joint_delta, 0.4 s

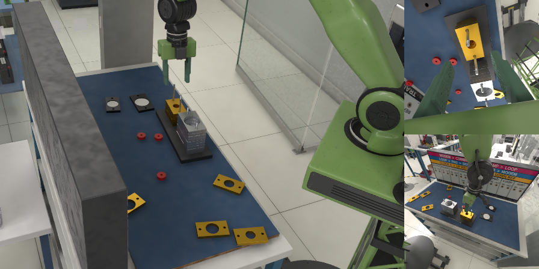R joints 4 41 124 13 23 25, 685 -21 166, -12 10 -99, -66 -75 0, 60. Torso joints 813. Base. Camera 83 1128 973, 31 -72 -62, -88 -46 9

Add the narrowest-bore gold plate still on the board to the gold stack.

R500500501500500500500 B483512497
